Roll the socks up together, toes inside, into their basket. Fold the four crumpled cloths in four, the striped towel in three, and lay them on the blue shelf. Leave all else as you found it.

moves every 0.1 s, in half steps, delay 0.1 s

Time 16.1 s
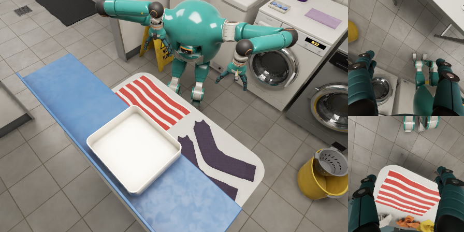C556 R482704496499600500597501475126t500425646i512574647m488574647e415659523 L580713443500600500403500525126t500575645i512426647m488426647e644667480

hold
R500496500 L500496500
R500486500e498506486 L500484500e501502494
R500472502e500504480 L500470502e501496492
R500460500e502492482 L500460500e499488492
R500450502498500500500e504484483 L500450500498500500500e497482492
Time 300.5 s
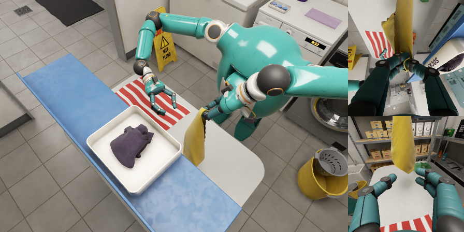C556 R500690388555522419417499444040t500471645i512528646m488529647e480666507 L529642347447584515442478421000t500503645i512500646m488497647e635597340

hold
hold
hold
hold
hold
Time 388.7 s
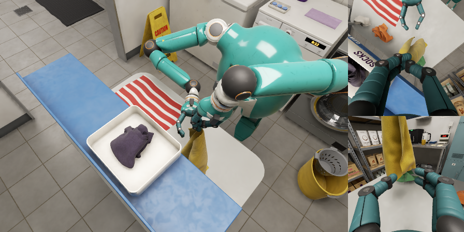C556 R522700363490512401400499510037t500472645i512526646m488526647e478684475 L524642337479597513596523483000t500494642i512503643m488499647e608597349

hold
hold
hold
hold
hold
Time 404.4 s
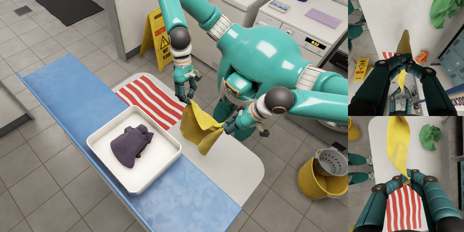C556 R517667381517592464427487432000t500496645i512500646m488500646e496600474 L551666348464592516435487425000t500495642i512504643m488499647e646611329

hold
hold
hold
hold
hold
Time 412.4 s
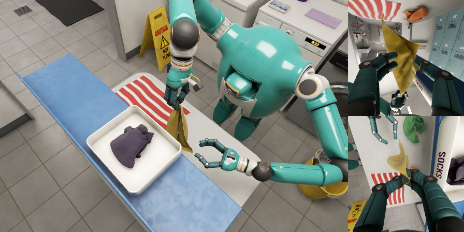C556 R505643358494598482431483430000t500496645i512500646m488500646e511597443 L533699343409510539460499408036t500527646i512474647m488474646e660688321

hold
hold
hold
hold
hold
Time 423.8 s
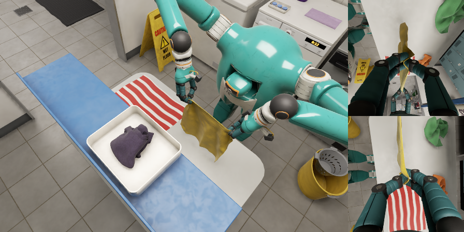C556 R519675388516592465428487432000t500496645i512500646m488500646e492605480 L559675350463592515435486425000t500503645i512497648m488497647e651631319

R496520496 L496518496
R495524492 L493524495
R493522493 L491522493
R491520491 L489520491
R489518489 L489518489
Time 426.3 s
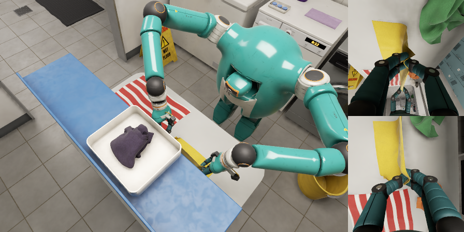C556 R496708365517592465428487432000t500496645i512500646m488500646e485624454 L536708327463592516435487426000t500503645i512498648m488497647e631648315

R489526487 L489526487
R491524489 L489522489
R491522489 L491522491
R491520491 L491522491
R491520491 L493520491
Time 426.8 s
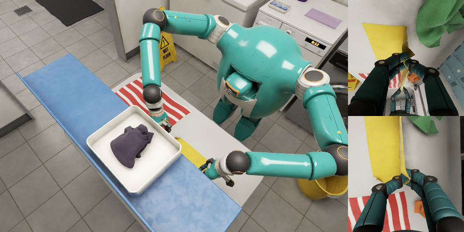C556 R493715362517592465428487432000t500496645i512500646m488500646e484629449 L533714324463592515435486425000t500503645i512498648m488497647e628652315

R493518493 L493518491
R496512496 L495512494
hold
hold
hold
hold
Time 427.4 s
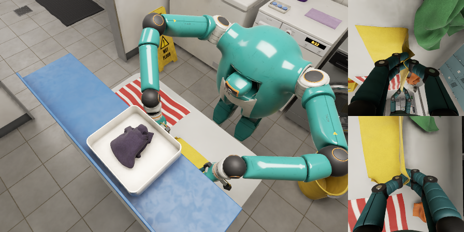C556 R492718360517592465428487432000t500496645i512500646m488500646e484632448 L531718322463592515435486425000t500503645i512498648m488497647e626654315

hold
R505500506498502500500 L507500505498498500500
R511500513496502502500 L511500513498498502500
R514502517496502504500 L516502516496498504500
R516504516496502504500 L518504518496498504500
R516506516496502502500e507476507 L518504518496498502500
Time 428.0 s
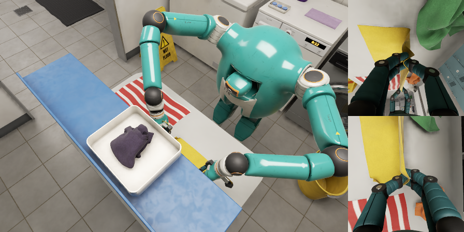C556 R494719362514592463427484433000t500496645i512500646m488500646e484630449 L533718324462591513436484425000t500503645i512498648m488497647e629654315

R516506518494502503500e507474509 L518506520496498502500
R516506520494502505500e507478507 L520508520494496505500
R519510522495502507500e505482508 L522510522495496507500
R518512520494504505500e505486506 L522508522495498507500
R518518520494504505500e504490502 L523514524494498505500
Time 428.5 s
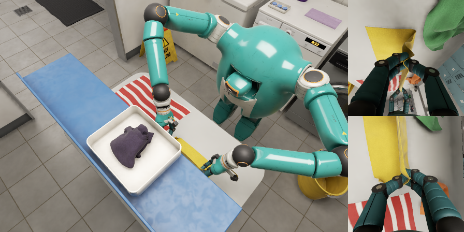C556 R498720367510590458427478436000t500496645i512500645m488500646e486624451 L538720329457590508439478424000t500503645i512498648m488497647e635652314

R518524520495504507500e504494498 L523516524492496505500
R519534522495504507500i500479487e498508496 L523524524492496505500
R518534520494504505500e485526508 L522522522493496507500
R516538518492504505500e475542515 L522526520495496507500
R514538517493504507500e473552515 L518528520495496507500
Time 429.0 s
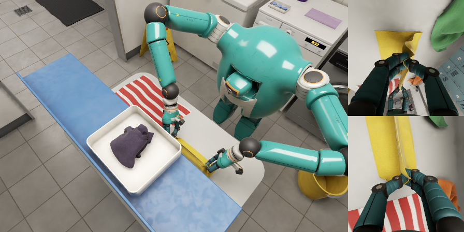C556 R504727372504588453426471440000t500496645i512500645m488500646e485625452 L545725336452588501442470424000t500503645i512498648m488497647e641654314

R512536515493504507500 L518528518493496507500
R509532513493504507500 L516526516493496507500
R509528513493502507500 L513526513495496507500
R509526513494502505500 L511528511494496505500e506518499
R509520513494504505500 L509526507494496505500
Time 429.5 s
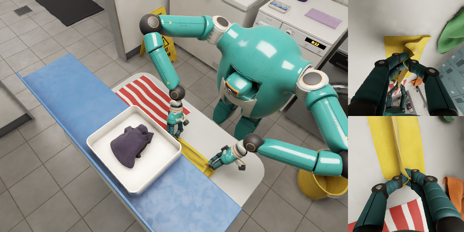C556 R507736376497585448426463444000t500496645i512500645m488500646e479639455 L549732341447585495447462424000t500503645i512498648m488497647e644660314

R510514515494504505500 L507524505494498505500
R510512515496502504500 L507522505496498504500
R510510515496502504500 L504520504496498504500
R510506515496502502500 L502518502496498502500
R505504510 L502512502498498502500
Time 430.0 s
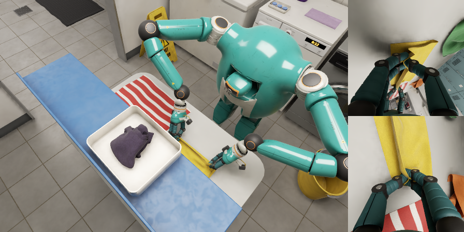C556 R510740379492583444426457448000t500496645i512500645m488500646e477647458 L551739342444582490450457425000t500503645i512498648m488497647e645665314

hold
hold
hold
R500500502t500530480m500477486 Lt500472480i500526484m500523486
R500498502t500521487i500487492m500486491 L502498500t500480487i500518489m500515490
R498496500t500503496i500503498m500503498 L502496500t500499497i500500496m500500497
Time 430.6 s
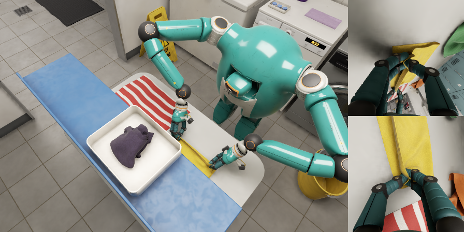C556 R511741381491582443426457449000t500496645i512500645m488500646e477648459 L551740343443582489451456425000t500503645i512498648m488497647e645667314

R498496500t500489500i500515501m500515501 L502496500t500513501i500488499m500489500
Rt500486501i500517502m500517501 L502496500t500516501i500486499m500487500
Rt500484502i500518503m500518502 L502498502t500516502i500486501m500488501
Rt500492501i500509501m500509501 Lt500507501i500493501m500494501
Rt500499500i500502500m500502500 Lt500501500i500498500m500499500
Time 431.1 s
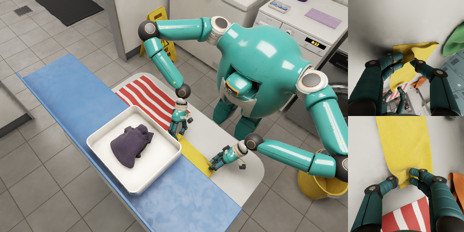C556 R510740381491582444426457449017t500482645i512517647m488516646e477648459 L551739343443582489451456424017t500518645i512484646m488484647e645667314

Ri500498500 Li500501500
Rm500498500 Lt500497499i500503499m500503499
Lt500494498i500505499m500505499
R497500506 L508500495t500492497i500506498m500506498
R493498513 L515500490t500495498i500504499
R488498519 L521498488t500498500m500502500
R486498524e497492525 L525498485t500502502i500499501m500499501
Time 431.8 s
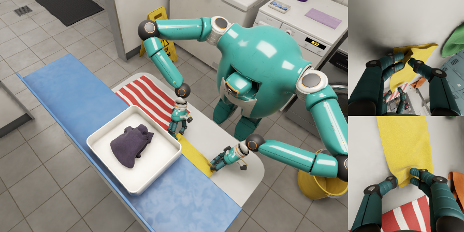C556 R510740382491582443426457449016t500482645i512516647m488516646e476647461 L553739342443582489451456424006t500511643i512488645m488489645e647666314

R485498526e497490526 L526496483
R483494524e497488528 L526494483
R482490520502498500500 L524490481502502498500t500504501i500496501m500496501
R482486518504496496500 L522486479504502496500t500504501e523462504
R485488512504498496500 L514488482504502496500
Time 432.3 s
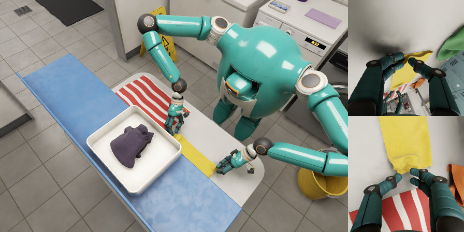C556 R506739388492582444426457448016t500482645i512516647m488516646e475644468 L560738338444582490451457424009t500514645i512487646m488488646e656662315

R492494505
L502500500t500501500
hold
hold
R502494496504494502500t500492500i500508500m500508500
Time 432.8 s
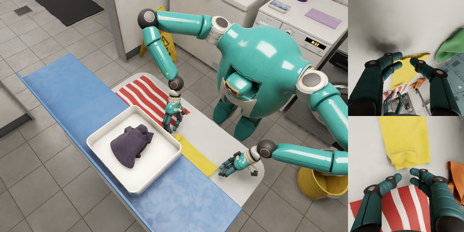C556 R504737390494583445426459447016t500482645i512516647m488516646e476641470 L562736335445583492449459424016t500517646i512484647m488485647e657658316

R501488492508486501500t500486500i500514500m500514500
R501484490510484501500
R503484490510484503500
R503484490510482503500e519456470
R503484488512482503500e519464470
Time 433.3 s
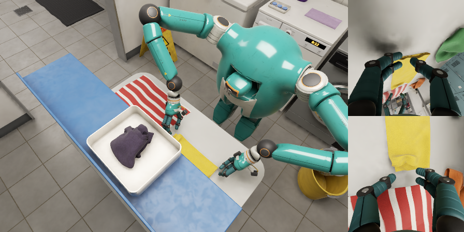C556 R505734388499587451434463435043t500469645i512529647m488529647e479633465 L562736335445583492449459424016t500517646i512484647m488485647e657658316

R504482485512480503500e521464470
R504482483512480503500e521466470 L500500500
R504484483514478502500e519474470
R506488483516476502500e513488472
R508486479517474504500e509496475
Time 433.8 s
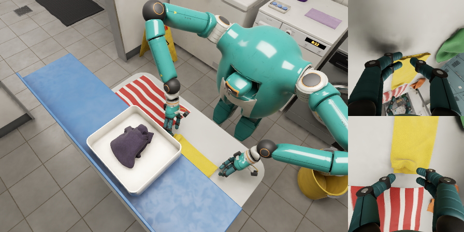C556 R506730384506593463449471419044t500469645i512530647m488530646e484624457 L562737336445583492449459424016t500517646i512484647m488485647e657658316

R510490479517472504500e507502473
R512496479515470504500e505514469
R512498477511468505500e505514471
R513498474507466507500
R513502474507464507500
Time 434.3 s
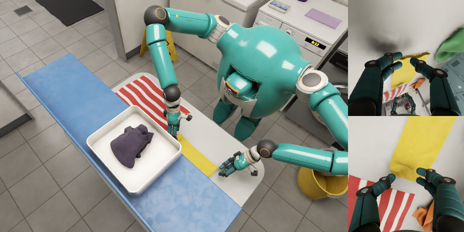C556 R508728379510597477474480405044t500469645i512530647m488530646e486625450 L562736335445583492449459424016t500517646i512484647m488485647e657658316

R513502472505464508500
R515502470505464508500
R517502468505464510500
R517504470505464510500
R517504470505466508500e521510457
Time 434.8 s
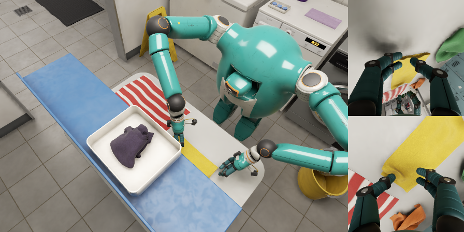C556 R512728371509599486509485402044t500469645i512530647m488530646e488630440 L562736335445583492449459424016t500517646i512484647m488485647e657658316

R517504470505468508500
R517506472505468508500
R517506472505468508500
R515506474505470508500
R515506476505472508500
